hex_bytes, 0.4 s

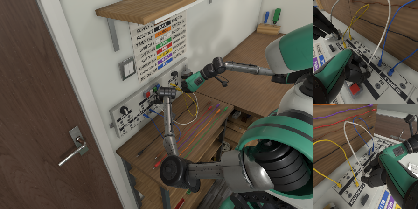R 90 636 916, -52 54 67, -62 30 -72, 0, tips 13 36 125, 16 58 127, 7 44 67, -10 42 59, -22 41 54. L -78 658 835, -74 55 40, -64 -36 -68, 0, tips 14 -36 124, 16 -57 126, 7 -45 65, -10 -42 57, -22 -41 52. Base. Camera 831, -6 63 78, 100 9 0

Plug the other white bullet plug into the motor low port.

8038027FD800800800FFF80080080080080080080080080080080080080080080079081C8A77E77FB8E4FFF8147687AD8288977998008008007FA7F37FC8008008007FB7FF800
